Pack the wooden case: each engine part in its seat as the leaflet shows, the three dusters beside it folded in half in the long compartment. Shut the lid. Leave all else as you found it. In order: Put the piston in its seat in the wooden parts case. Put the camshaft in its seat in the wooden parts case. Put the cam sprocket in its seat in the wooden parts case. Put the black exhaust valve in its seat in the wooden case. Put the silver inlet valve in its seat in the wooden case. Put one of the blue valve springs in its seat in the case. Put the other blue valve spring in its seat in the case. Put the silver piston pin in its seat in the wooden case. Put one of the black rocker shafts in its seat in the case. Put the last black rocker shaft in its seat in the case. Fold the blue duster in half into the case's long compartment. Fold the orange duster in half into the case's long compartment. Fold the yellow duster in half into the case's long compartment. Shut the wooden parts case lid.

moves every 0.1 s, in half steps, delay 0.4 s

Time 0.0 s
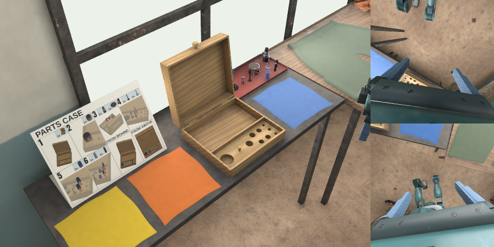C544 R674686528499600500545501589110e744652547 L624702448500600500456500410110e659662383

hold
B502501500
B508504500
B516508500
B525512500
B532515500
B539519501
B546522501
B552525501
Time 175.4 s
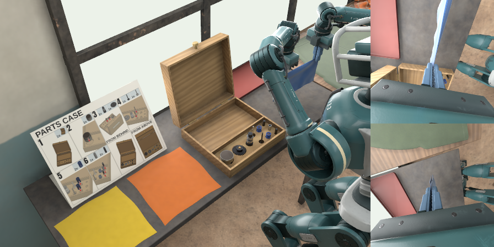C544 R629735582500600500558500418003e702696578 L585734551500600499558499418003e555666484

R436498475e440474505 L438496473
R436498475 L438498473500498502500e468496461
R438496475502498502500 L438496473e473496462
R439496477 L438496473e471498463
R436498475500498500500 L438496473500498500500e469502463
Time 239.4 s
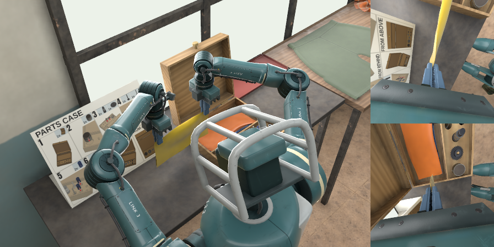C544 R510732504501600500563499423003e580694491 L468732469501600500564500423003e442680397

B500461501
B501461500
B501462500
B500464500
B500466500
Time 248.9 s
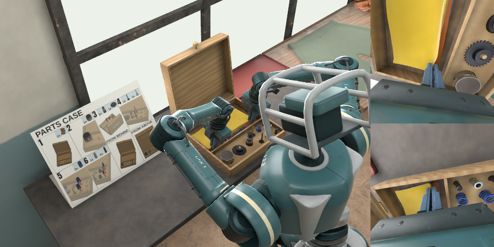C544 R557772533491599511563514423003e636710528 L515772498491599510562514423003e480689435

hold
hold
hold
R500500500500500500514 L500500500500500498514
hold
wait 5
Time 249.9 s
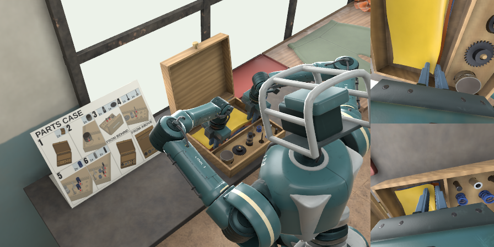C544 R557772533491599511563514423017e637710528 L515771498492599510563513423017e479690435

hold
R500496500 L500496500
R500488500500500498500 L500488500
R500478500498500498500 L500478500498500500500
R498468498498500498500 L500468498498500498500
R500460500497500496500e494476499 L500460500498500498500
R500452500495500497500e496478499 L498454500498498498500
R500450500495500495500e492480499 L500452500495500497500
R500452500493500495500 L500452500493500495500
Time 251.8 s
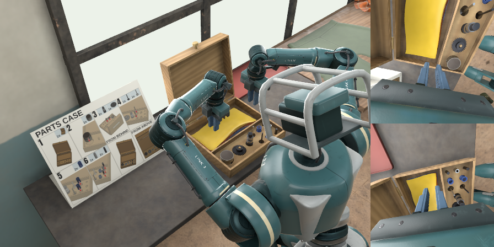C544 R557746532499600501563501423017e632700528 L515746498499600501563502423017e480682432

hold
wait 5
R500498500 L500498500
R500492500e500486500 L500490500e502486500
R500480500e500474500 L500480500e502474500
R500468500e500466500 L500468500e500464500
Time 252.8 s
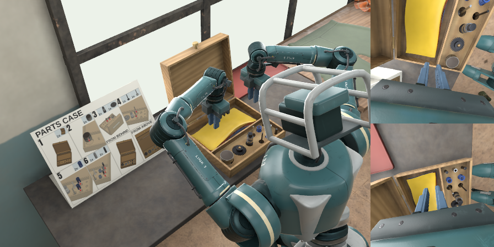C544 R557744532500600500563500423017e631699528 L515744498499600500563500423017e481682432

R500460500e500460500 L500460500e500460500
R500450500e500454500 L500450500e500454498
R500444500e498452500 L500446500e502452498
R500446500e498452500 L500446500e502452498
R500454500e500454500 L500454500e500456500
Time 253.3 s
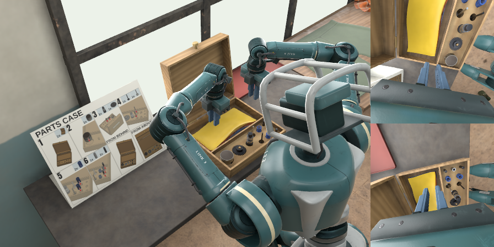C544 R557739532500600500563500423017e631695528 L515739498499600500563500423017e481677432

R500458500e500456500 L500458500e500456500
R500458500e500456500 L500458500e500456500
R500456500e500456500 L500456500e500456500
R500456500e500456500 L500456500e500456500
R500456500e500456500 L500456500e500456500
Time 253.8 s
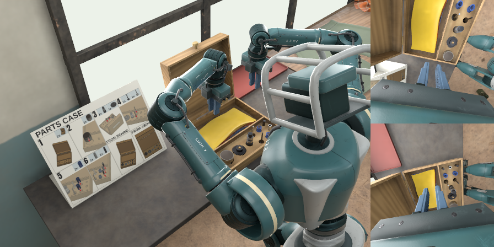C544 R557725532500600500563500423017e631683528 L515725498499600500563500423017e481665432

R500456500e500456500 L500456500e500456500
R500456500e500456500 L500456500e500456500
R500458500e500458500 L500458500e500456500
R500458500e500458500 L500458500e500458500
R500458500e500458500 L500458500e500458500
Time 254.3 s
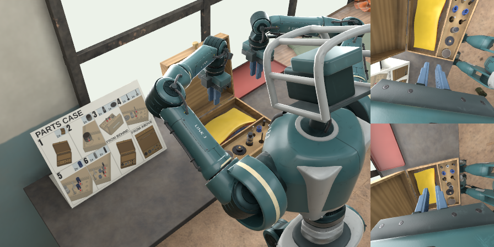C544 R557715532500600500563500423017e631671528 L515715498499600500563500423017e481653431

R500458500e500458500 L500458500e500458500
R500460500e500458500 L498460500e500458500
R500462500e500460500 L500462500e500460500
R500468500e500462500 L500466500e498462500
R500478500e500468502 L500476500e498470502
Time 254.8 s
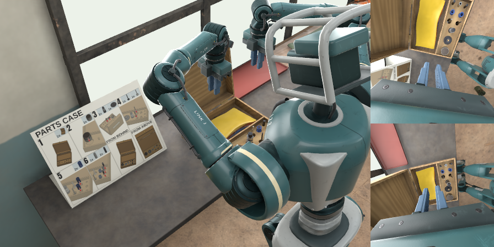C544 R557703532500600500563500423017e631660528 L515703498499600500563500423017e481642431

R500488500 Le498484502
L500498500
hold
hold
hold
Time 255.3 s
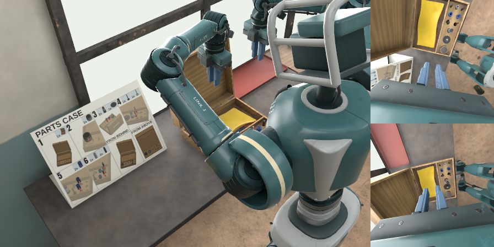C544 R557694532500600500563500423017e631649528 L515694498499600500563501423017e481632432

R496496501500504500500 L497500496
R492494501502508498503 L494500491
R486486503502514498500 L489502482500502500500
R482480503502522498504 L483504473500506500500
R476476504501528496500 L480506467500506500500
R472474505501532496503 L477506464500506498500
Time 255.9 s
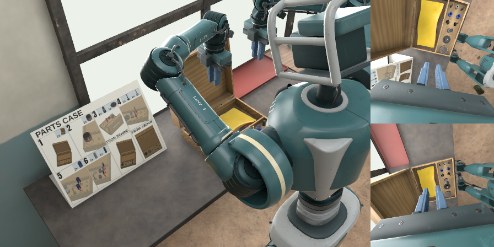C544 R557694532500600500562500422017e631649528 L515694497499600500563500423017e481631432

R472472505501532496500 L476508460500506498500
R472472503501532496503 L476508460500506500500
R472472503503534495500 L476506460500506500500
R472472505503534495504 L474506460500506500500
R472472505501532496500 L474508460498508500500
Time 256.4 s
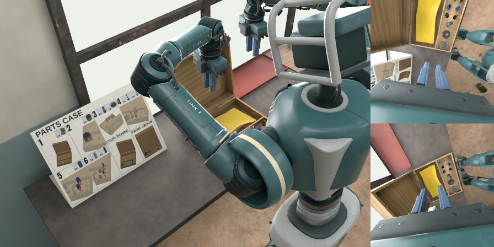C544 R552689534503600500545499411027e624645528 L511695490500600500560500420017e475631425

R472474505501532494503 L476508460498508500500e479498463
R470474505503534493500 L476508460500506500500e481498461
R470474505503534495503 L476506460500506500500
R469478506502532498500e463472484 L476508460500506500500
R467486510502532500500e464468482 L475508462500506500500
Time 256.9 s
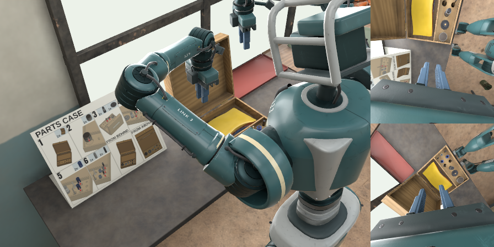C544 R544681535508600500516499401034e613640527 L504697480500600500555500417017e467632415

R462494515505532503500e469480485 L475508462500506500500
R457502518508530509500 L476506460498506500500
R455508522508528513500 L476506460498506500500
R454512525509530515503 L476508460500506500500
R452514525509530515500 L476508460500506500500
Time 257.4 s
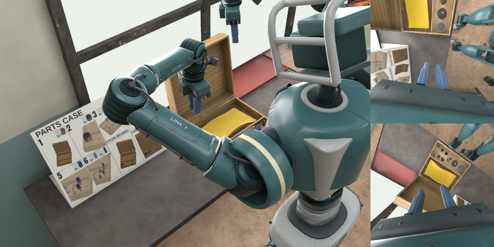C544 R536675537511599498486500401040e603634524 L498700469500600501550501413017e461632405

R450514525509530515500 L476508460500508500500
R452514525509528515500 L475508462500508500500
R452516525509528515500 L475508462498506500500
R452514525509528515500 L476506460498506500500
R452512525509530515500 L476506460500506500500e495510452
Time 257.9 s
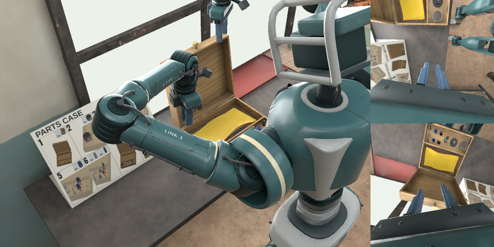C544 R525677542501600503459504409043e596634523 L492702458500600500545500411017e457635393

R456512524509528515500 L477508462500506500500
R459512522506526513500 L479506465500506500500
R467510518506520509500 L485504472
R474508515503516508500 L488504480500504500500
R485504509503510506500 L492502487
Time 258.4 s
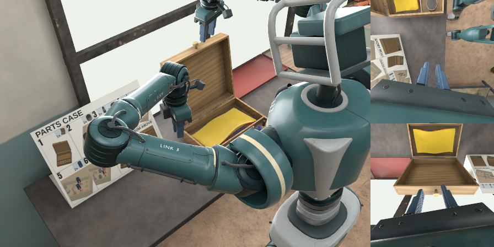C544 R512681549490599512435503424043e588636521 L485703448500600500539500408017e454639380

R494502503
R498500500 L500500498
hold
hold
hold
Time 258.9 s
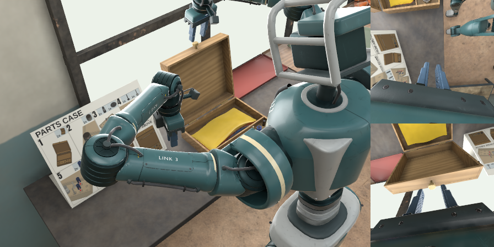C544 R504683554485597518423500436043e583638520 L481705441500600501536500407017e453642372

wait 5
R500502502
R498506502500502500497
R499514504
R497520507500502500495
R498526509
R496528509
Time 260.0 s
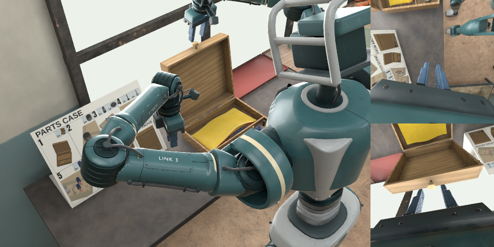C544 R504683554485597519423500436043e582638520 L481705441500600500536500407017e453642372

R495528507
R495526505
R497522505
R499516504500502500500
R498508502
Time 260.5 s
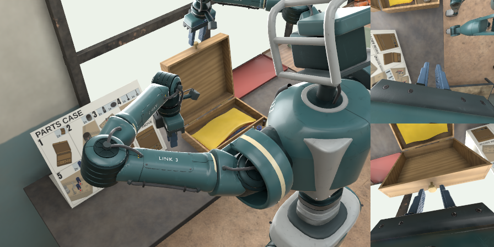C544 R503689556485597519422500437038e581641520 L481705441500600500536500407017e453642372

hold
hold
hold
R500500500500500500493
hold
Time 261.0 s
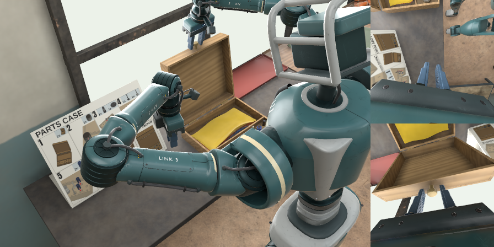C544 R502694557485597519422500438038e580644521 L481705441500600500536500407017e453642372

R500500500500500500493
hold
R500500500500500500493
hold
hold
hold
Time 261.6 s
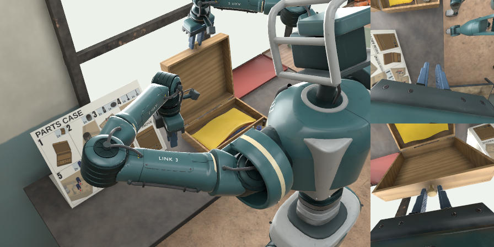C544 R502694557485597519422500438025e580644521 L481705441500600500536500407017e453642372

R500500500500500500493
R500500500500500500504
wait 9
R503500495
R508498490498498502500
R515496481498498500500
R522494474
R528494464e538478507
R532496462498500498500e538480507
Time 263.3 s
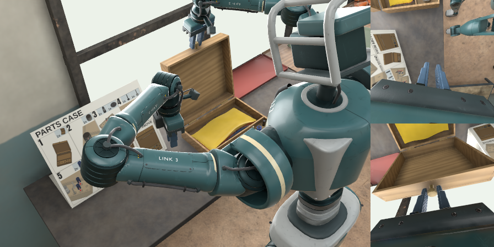C544 R502693556485597519422500438024e581644521 L481705441500600500536500407017e453642372

R533496459e536482506
R533498459497500496500
R533500459497500496500
R533502459
R533504459498500498500
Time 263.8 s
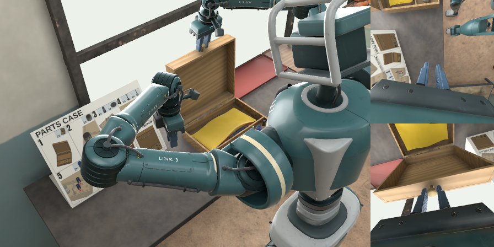C544 R509692548485597518422499437024e589639523 L481705441500600500536500407017e453642372

R532506462496500499500
R532508462
R532510462497500496500
R532512462
R532514462498500498500
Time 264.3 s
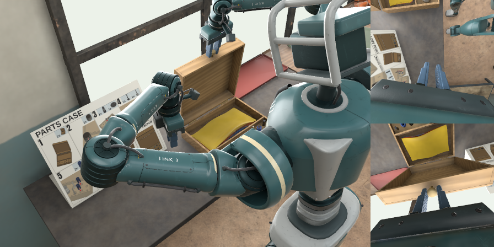C544 R517692538486598517422500437024e599636524 L481705441500600500536500407017e453642372

R530516462498500498500
R530516464
R530518464498500498500e520496500
R530520464498500498500
R528522464498500498500
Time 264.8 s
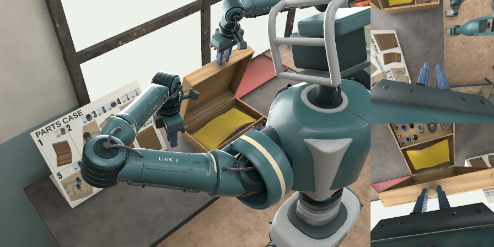C544 R526694527488598515422500438024e606636525 L481705441500600500536500407017e453642372

R528522466498500498500
R528524466498500498500
R528526466498500498500
R527526469498500498500
R523524471498500498500
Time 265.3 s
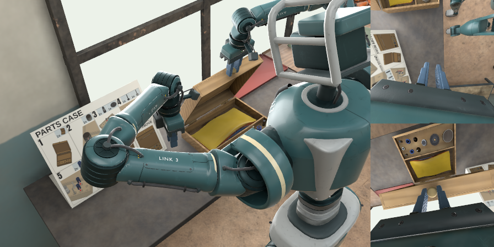C544 R534699517489598514422500438024e612635525 L481705441500600500536500407017e453642372

R518520478
R513514483
R506508491500500498500
R503504495
hold
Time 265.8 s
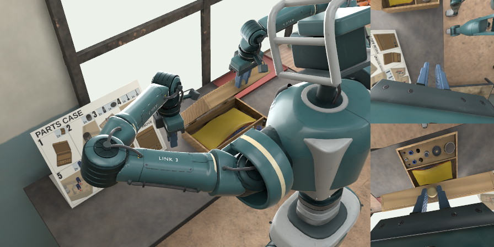C544 R541706508490599512422499438024e615637526 L481705441500600500536500407017e453642372

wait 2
R502502498
R505506493
R512514486e502498500
R517520481498500498500e504500499
R520526476
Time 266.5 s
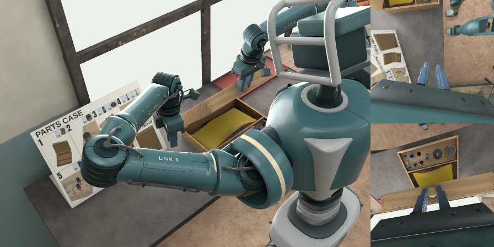C544 R542707507491599512422500438024e616638526 L481705441500600500536500407017e453642372

R522530474498500498500
R523534471
R523534471498498498500
R521536472
R522536474497500496500
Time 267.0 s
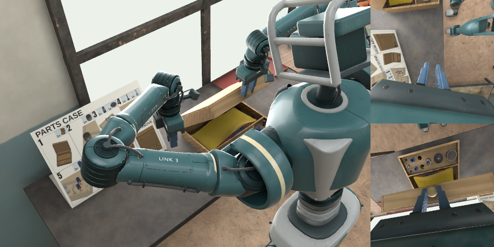C544 R545712503491599511422500438024e616638526 L481705441500600500536500407017e453642372

R520536474
R520536476498500498500
R518538476496500499500e489514504
R518540476
R518540476
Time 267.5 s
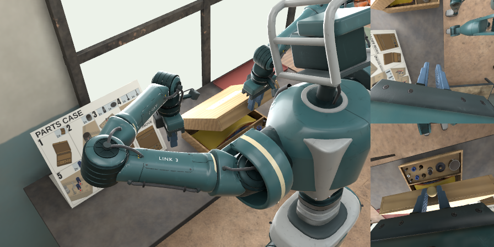C544 R551720496492599510422500437024e615642528 L481705441500600500536500407017e453642372

R516542479498498498500
R516542479497498496500
R514542479497500496500
R513542481
R513542481496500499500
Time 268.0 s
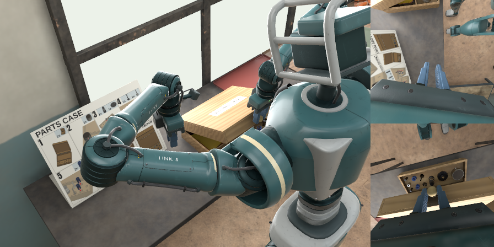C544 R555732490493599508422499438024e612647529 L481705441500600500536500407017e453642372

R511544482
R511546482495500497500e495550505
R509544484e494548503
R508540486e494540501
R506530487e500534500
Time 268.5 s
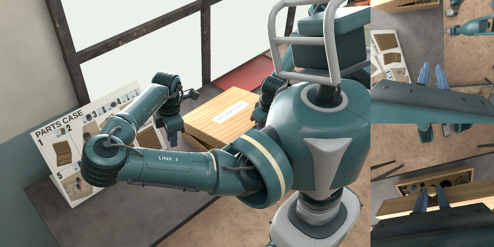C544 R559744486494600507422500437024e608655531 L481705441500600500536500407017e453642372

R504522489e504530501
R504514489496498499500e506524499
Re510516500
hold
hold
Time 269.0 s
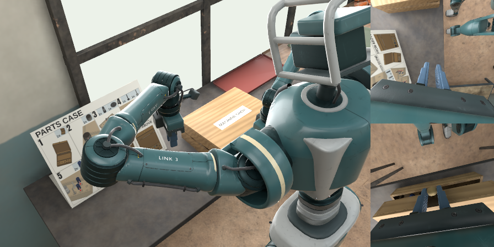C544 R561756484495600506422500438024e606667531 L481705441500600500536500407017e453642372

hold
R502500491
R502504491
R502506491
R502504491498500498500
R502504491
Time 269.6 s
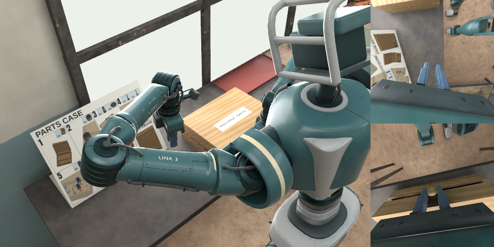C544 R561758484495600506422500437024e608670531 L481705441500600500536500407017e453642372

R502504491
R502504491
R502504491
R502506491
R502506491
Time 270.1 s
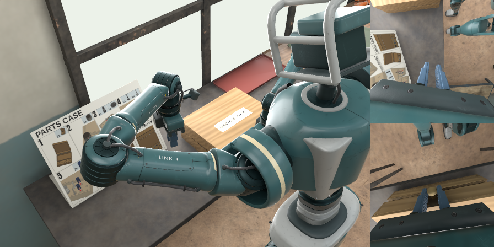C544 R561759484496600505422500437024e607672531 L481705441500600500536500407017e453642372

R502504491496500499500
R502504491
R502504491
R502506491
R500498498500500500500
